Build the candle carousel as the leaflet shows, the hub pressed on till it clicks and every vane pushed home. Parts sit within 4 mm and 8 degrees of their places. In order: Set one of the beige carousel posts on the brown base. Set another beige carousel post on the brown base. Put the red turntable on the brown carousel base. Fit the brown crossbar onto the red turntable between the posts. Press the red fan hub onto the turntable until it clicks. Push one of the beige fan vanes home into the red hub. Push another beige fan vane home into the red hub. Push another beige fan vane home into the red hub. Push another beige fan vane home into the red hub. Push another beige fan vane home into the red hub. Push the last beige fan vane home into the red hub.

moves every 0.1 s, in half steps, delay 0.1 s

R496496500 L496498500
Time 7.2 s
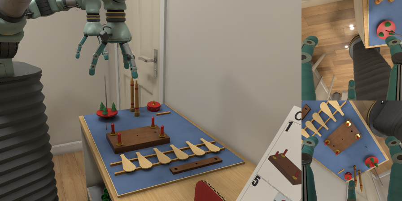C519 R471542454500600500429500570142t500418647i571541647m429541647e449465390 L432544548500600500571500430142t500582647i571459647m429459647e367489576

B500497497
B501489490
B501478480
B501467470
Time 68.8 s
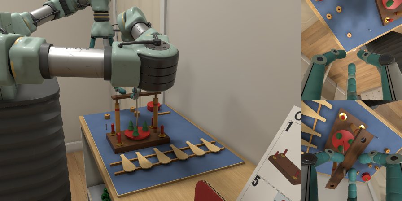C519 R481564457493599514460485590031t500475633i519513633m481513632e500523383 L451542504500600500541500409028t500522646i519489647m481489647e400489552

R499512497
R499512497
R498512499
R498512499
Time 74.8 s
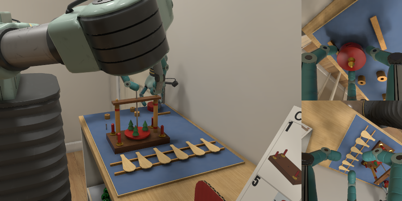C519 R498543401500600500460500592046t500468633i527516633m473516633e491503334 L500600535494599513541514410064t500539647i535479647m465480647e435522531

Lt500494500i495503500m505502500
Lt500499500i499501500m505502500
Lt500489497i487508496m513507496
Lt500478492i473516489m526515489
L496496500t500470487i464521480m534520481
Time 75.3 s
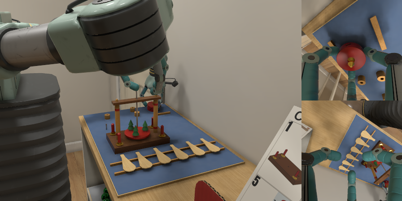C519 R498543401500600500460500592046t500468633i527516633m473516633e491503334 L500600535494599513541514410055t500535647i532482647m469482647e435522531

L496486498
L497472497
L498448490t500473488i466520481
L497428481500502500500
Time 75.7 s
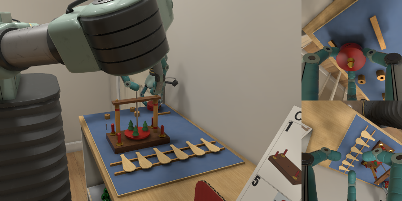C519 R498543401500600500460500592046t500468633i527516633m473516633e491503334 L500598535494599513541514410053t500533646i531482646m470482646e435521531

L493414462498502499500
L485408441
L475410414496504498500e490448507
L467412393495504498500e491450505
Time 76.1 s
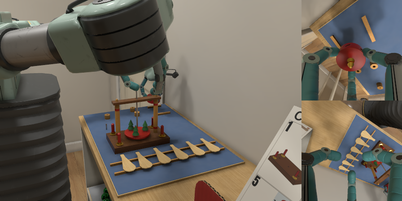C519 R498543401500600500460500591046t500468633i527516633m473516633e491503334 L499585529495599513540514409053t500533646i531481646m470482646e433511533

L461414382493504497500e495458502
L459416376492504499500e498456495
L458416374492504499500
L459418372492506499500
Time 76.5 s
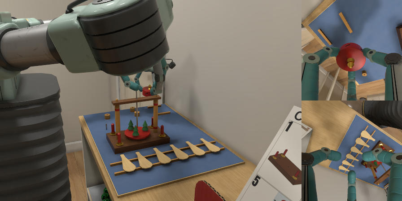C519 R498543401500600500460500592046t500468633i527516633m473516633e491503334 L494573511497599509538510408053t500533646i531481646m470482646e432504534

L459418372492506499500
L458418374492506499500
L458418374492504499500
L458418374493504497500
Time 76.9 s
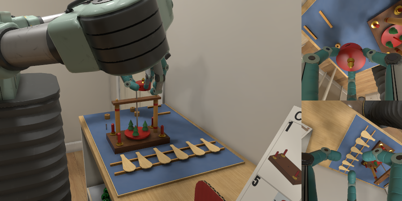C519 R498543401500600500460500592046t500468633i527516633m473516633e491503334 L489562493498600506535506407053t500533646i531481646m470482646e433498531

L458420374492504499500
L460426374494504499500
L462444384494504499500
L466466399495504498500
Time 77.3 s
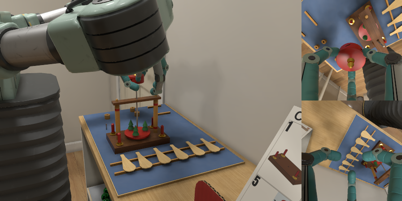C519 R498543401500600500460500591046t500468633i527516633m473516633e491503334 L482548471499600502533502406053t500533646i531481646m470482646e437490522

L474490427
L483504455
L490508478
hold
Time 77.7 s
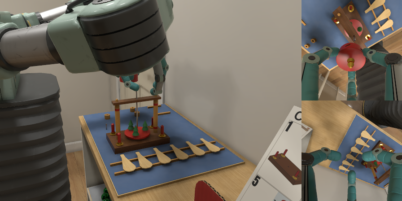C519 R498543401500600500460500591046t500468633i527516633m473516633e491503334 L479546459500600500532500405053t500533646i531481646m470482646e440490518

hold
hold
L496498500
hold
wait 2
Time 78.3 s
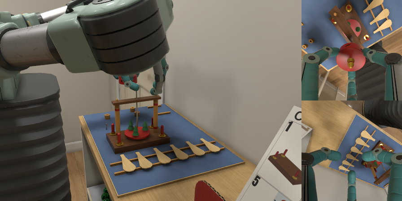C519 R498543401500600500460500592046t500468633i527516633m473516633e491503334 L479547459500600500532500405053t500533646i531481646m470482646e440490517

L497498503
hold
L497498503
hold
Lt500474489i466521481m534519482
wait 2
L499498502
L502500501
L504500500
L508502497500502500500
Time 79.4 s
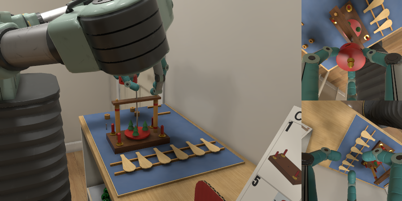C519 R498543401500600500460500592046t500468633i527516633m473516633e491503334 L479547459500600500532500405053t500533646i531482646m470482646e440491517

L510502498
L511502496
L511502496
L511502496
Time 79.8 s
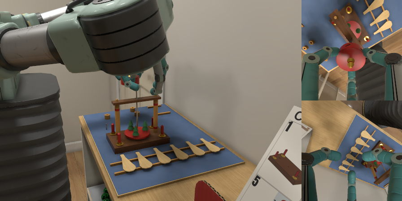C519 R498543401500600500460500592046t500468633i527516633m473516633e491503334 L481548458500600500531500405053t500533646i531482646m470482646e441491516

L512502499
L512502499
L510502498
L511500496501500498500
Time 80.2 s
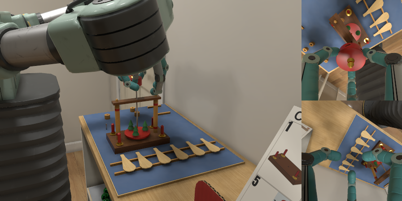C519 R498543401500600500460500592046t500468633i527516633m473516633e491503334 L483549458500600500531500405053t500533646i531482646m470482646e442491515

L511502496
L510502498
L507504499
L503508499
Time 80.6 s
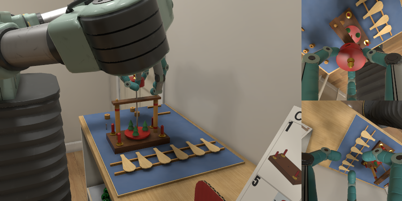C519 R498543401500600500460500592046t500468633i527516633m473516633e491503334 L485550457500600501531500405053t500533646i531482646m470482646e443492513

L500510500
L497512501
L497512501
L497512501
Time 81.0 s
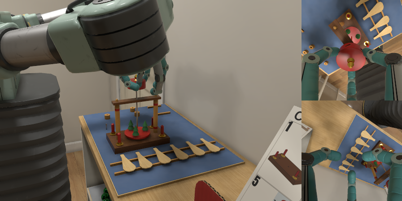C519 R498543401500600500460500592046t500468633i527516633m473516633e491503334 L486551457500600501531500405053t500533646i531482646m470482646e444493513

L497512501
L497514501
L497512501
L497512503
